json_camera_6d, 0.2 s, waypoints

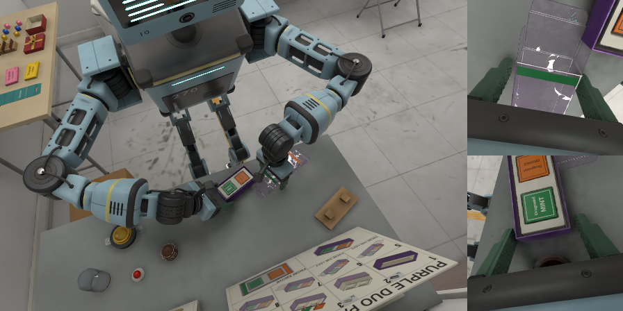R -37 128 824, 60 -3 80, 63 64 -45, 76. L 130 71 846, 9 52 85, -63 -63 45, 80. Camera 785, -9 -52 -85
{"right": {"position": [-0.037, 0.128, 0.824], "rotation": [0.498, -0.771, -0.397, 0.628, 0.636, -0.448], "gripper": 0.076}, "left": {"position": [0.130, 0.071, 0.846], "rotation": [-0.769, 0.577, -0.276, -0.633, -0.626, 0.454], "gripper": 0.080}}

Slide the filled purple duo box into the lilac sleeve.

{"right": {"position": [-0.036, 0.128, 0.824], "rotation": [0.497, -0.771, -0.397, 0.628, 0.636, -0.449], "gripper": 0.050}, "left": {"position": [0.130, 0.071, 0.846], "rotation": [-0.769, 0.577, -0.277, -0.634, -0.626, 0.455], "gripper": 0.056}}
